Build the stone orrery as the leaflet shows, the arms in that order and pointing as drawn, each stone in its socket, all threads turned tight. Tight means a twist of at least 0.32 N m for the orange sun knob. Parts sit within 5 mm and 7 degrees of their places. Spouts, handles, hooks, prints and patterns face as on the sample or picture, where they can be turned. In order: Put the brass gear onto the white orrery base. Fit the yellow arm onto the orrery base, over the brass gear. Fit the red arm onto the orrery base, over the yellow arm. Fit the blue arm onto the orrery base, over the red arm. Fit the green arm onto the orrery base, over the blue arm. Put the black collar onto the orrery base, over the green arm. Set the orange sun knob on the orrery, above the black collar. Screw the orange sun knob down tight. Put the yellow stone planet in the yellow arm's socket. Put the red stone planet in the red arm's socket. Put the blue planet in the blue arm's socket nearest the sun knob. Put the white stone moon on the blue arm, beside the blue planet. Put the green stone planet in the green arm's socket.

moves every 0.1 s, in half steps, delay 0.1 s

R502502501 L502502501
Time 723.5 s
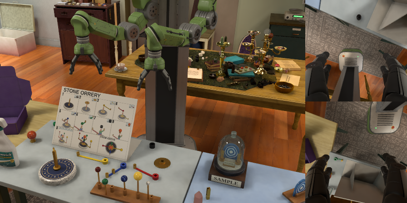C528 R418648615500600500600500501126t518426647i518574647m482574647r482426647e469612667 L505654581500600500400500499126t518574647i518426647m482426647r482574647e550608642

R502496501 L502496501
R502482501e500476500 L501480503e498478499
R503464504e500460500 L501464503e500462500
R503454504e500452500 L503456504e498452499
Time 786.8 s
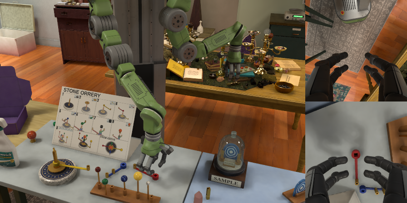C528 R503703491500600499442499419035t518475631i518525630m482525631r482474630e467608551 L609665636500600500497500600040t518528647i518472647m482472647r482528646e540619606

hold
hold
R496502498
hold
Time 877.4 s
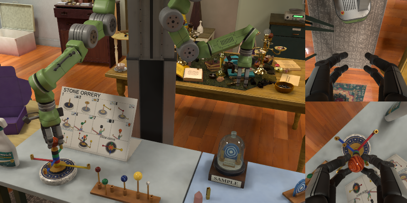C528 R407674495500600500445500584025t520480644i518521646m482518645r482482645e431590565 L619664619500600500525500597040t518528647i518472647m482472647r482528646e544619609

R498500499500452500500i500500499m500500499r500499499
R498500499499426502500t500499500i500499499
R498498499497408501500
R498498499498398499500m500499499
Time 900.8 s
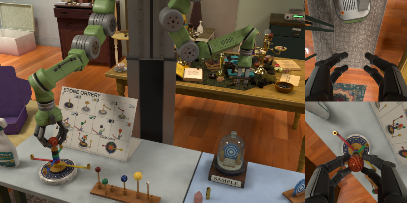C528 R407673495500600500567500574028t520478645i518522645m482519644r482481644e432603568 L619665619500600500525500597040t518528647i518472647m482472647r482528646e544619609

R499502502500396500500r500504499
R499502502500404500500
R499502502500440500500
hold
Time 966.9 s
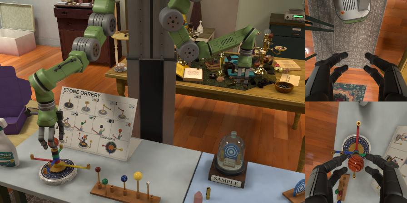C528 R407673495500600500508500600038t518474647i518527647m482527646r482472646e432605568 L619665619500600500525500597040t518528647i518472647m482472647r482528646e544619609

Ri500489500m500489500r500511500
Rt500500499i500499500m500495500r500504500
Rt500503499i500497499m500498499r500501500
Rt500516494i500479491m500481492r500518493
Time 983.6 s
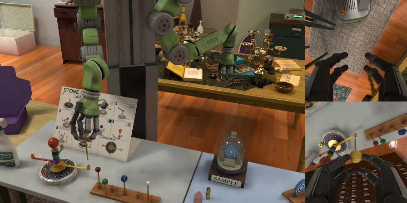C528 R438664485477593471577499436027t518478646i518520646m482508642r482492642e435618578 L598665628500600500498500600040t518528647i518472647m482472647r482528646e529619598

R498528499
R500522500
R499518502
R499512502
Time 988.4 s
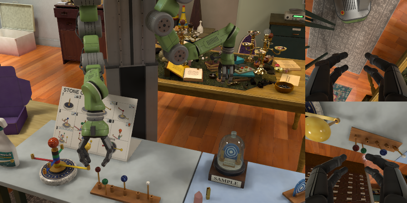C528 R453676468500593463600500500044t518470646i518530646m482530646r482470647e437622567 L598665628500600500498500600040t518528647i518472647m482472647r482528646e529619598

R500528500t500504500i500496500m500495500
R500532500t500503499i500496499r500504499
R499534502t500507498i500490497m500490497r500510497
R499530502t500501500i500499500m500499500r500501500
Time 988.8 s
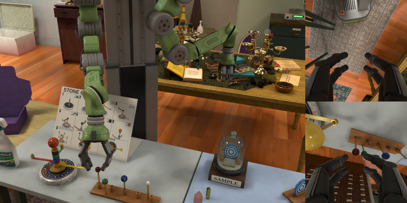C528 R453682468500593463600500500033t518476646i518524646m482524646r482477646e437623567 L598665628500600500498500600040t518528647i518472647m482472647r482528646e529619598

R499524502r500498501
R500514500
hold
hold
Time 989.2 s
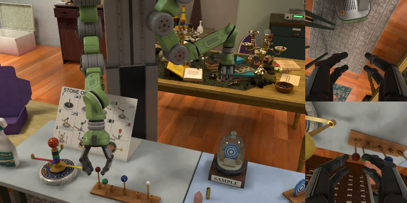C528 R453685468500593463600500500034t518476646i518525646m482524647r482475647e438623567 L598665628500600500498500600040t518528647i518472647m482472647r482528646e529619598

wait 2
Rt500502500i500498500m500497500r500503500
Rt500508500i500492500m500492500r500509500
Rt500503500i500497500m500498500r500502500
Rt500504499i500493498m500493498r500507498
Rt500502500i500498500m500498500r500502500
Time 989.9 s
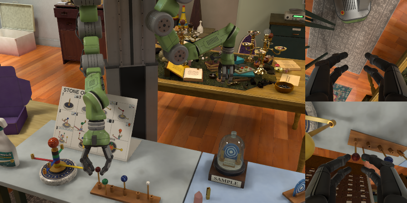C528 R453685468500593463600500500024t518480646i518520646m482520647r482480647e438623567 L598665628500600500498500600040t518528647i518472647m482472647r482528646e529619598

Rt500504500i500496500m500496500r500505500
Rm500497501
Rt500504500i500496500r500503500
Rt500502499i500497499m500497499r500503499
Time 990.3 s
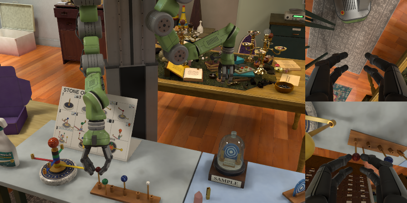C528 R453685468500593463600500500019t518483647i518518646m482516647r482485646e438623567 L598665628500600500498500600040t518528647i518472647m482472647r482528646e529619598

Rt500505498i500491497m500493497r500507497
R499500502t500508496i500487495m500489495r500511495
R497486501
R497470501t500509497i500487496m500493498r500507498
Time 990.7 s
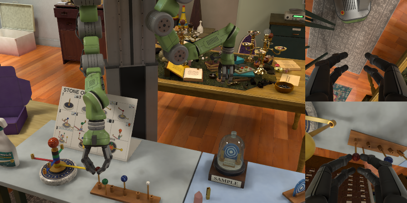C528 R453684468500593463600500500016t518484646i518516646m482507643r482493643e437623567 L598665628500600500498500600040t518528647i518472647m482472647r482528646e529619598

R496456503502504501500i500487495m500496499r500504499
R488450505503510499500
R462452512505524498500
R434458520508536497500
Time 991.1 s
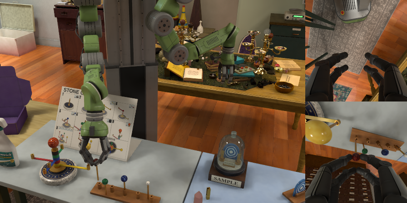C528 R449674469497593465600499491016t518484646i518516646m482507643r482494643e437621567 L598665628500600500498500600040t518528647i518472647m482472647r482528646e529619598

R414462523508544497500
R405466523507546499500
R400470523504548500500
R399476522504550500500
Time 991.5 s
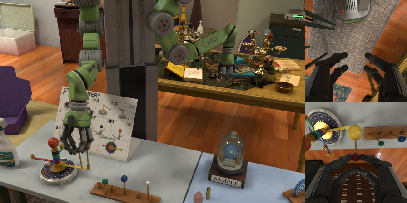C528 R429666474488595471591499458016t518484646i518516646m482507643r482494643e435618568 L598665628500600500498500600040t518528647i518472647m482472647r482528646e529619598

R398480519504552502500
R398484519503552504500
R399488525503552504500
R402490533502552505500
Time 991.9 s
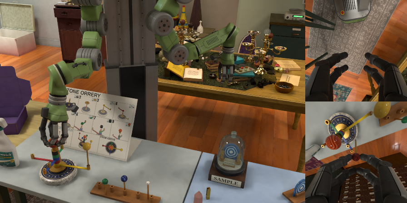C528 R407661479478596480568500427016t518484646i518516646m482507643r482494643e433616566 L598665628500600500498500600040t518528647i518472647m482472647r482528646e529619598

R406490543499552506500
R412492553496548507500
R419494562496544507500
R428496562496542507500
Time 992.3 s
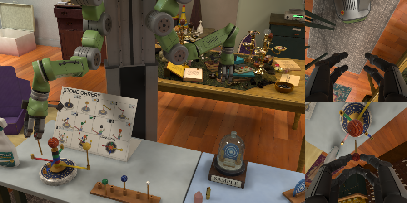C528 R387659490469594488538501407016t518484646i518516646m482507643r482494643e432616569 L598665628500600500498500600040t518528647i518472647m482472647r482528646e529619598

R443506554496536507500
R458512542499528506500
R479510523500516504500
hold
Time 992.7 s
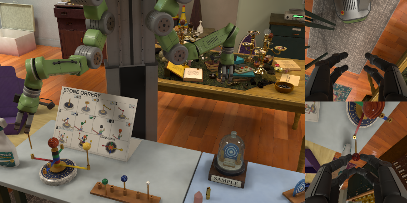C528 R378660499463593494518500402016t518484646i518516646m482507643r482494643e432616573 L598665628500600500498500600040t518528647i518472647m482472647r482528646e529619598

hold
hold
R499518502
R496534503
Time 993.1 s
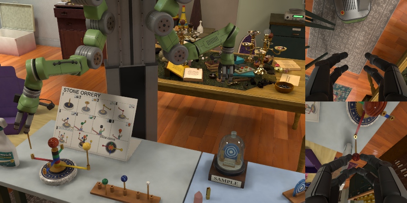C528 R378662500463593494517501402016t518484646i518516646m482507643r482494643e432617573 L598665628500600500498500600040t518528647i518472647m482472647r482528646e529619598

R496536503498500499500
R499528502
R500522500
R500518500
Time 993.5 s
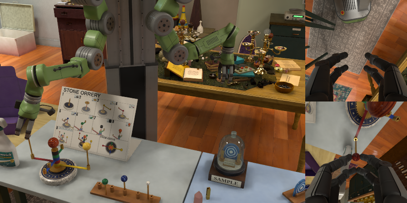C528 R378668500463593493517500402016t518484646i518516646m482507643r482494643e433618574 L598665628500600500498500600040t518528647i518472647m482472647r482528646e529619598

R500510500e501514503
Re501512503
hold
hold
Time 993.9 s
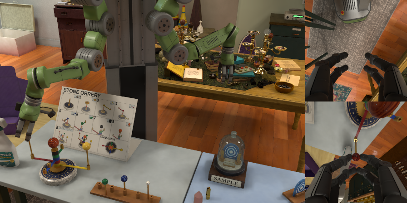C528 R378669500463593493518500402016t518484646i518516646m482507643r482494643e433619574 L598665628500600500498500600040t518528647i518472647m482472647r482528646e529619598

hold
hold
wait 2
R500512500
R500522500
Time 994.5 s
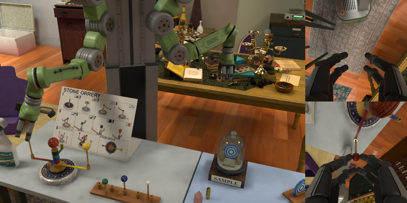C528 R378669500463593493517500402016t518484646i518516646m482507643r482494643e433620574 L598665628500600500498500600040t518528647i518472647m482472647r482528646e529619598

hold
hold
hold
R499504502
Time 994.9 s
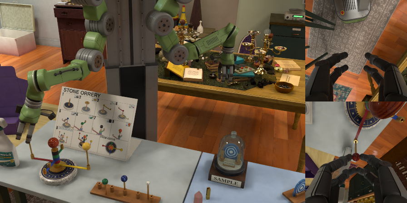C528 R378672500463593493517500402016t518484646i518516646m482507643r482494643e433620574 L598665628500600500498500600040t518528647i518472647m482472647r482528646e529619598

hold
Rt500505498i500493498m500498499r500502499
Rt500501500i500499500m500499500r500501500
Rt500499500i500501500m500501500r500499500
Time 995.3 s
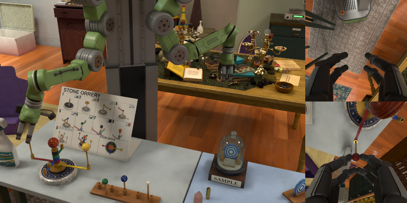C528 R378672500463593493517500402017t518484646i518516646m482507643r482494643e433620574 L598665628500600500498500600040t518528647i518472647m482472647r482528646e529619598

Rt500498500i500501500m500502500r500498500
Rt500498500i500502500m500503500r500497500
Rt500497500i500503500m500503500r500497500
Rt500492500i500508500m500512502r500488502
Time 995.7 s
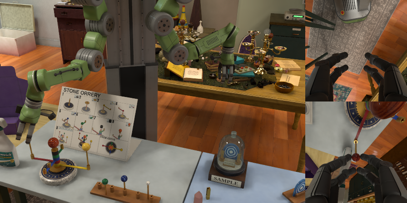C528 R378672500463593493517500402021t518481647i518518646m482509644r482491643e433620574 L598665628500600500498500600040t518528647i518472647m482472647r482528646e529619598

Ri500508500m500515502r500485502
Ri500506500m500514502r500486502
hold
Rm500505501r500495501
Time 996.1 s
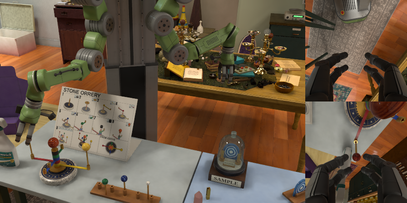C528 R377672500463593493517500402036t518474647i518526646m482523646r482477645e433620574 L598665628500600500498500600040t518528647i518472647m482472647r482528646e529619598

hold
R500494500
R500480500
R504468497500498500500
